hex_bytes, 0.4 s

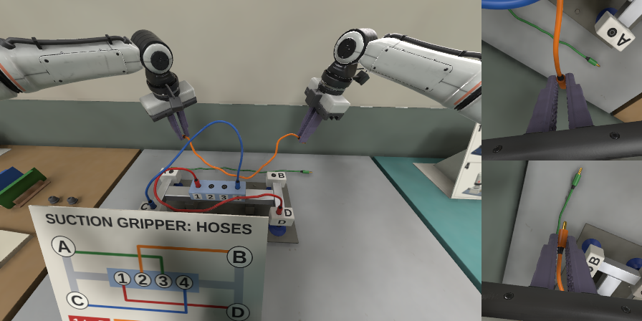R 207 309 450, -13 98 15, 15 17 -97, 13. L -197 307 462, -7 95 30, -77 14 -63, 13. Base. Head 2 43. Camera 515, 0 68 73, 100 0 0

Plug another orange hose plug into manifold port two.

64194D7A387841A9F6F24B3581C6C47EBCAC91BF21800800800800800
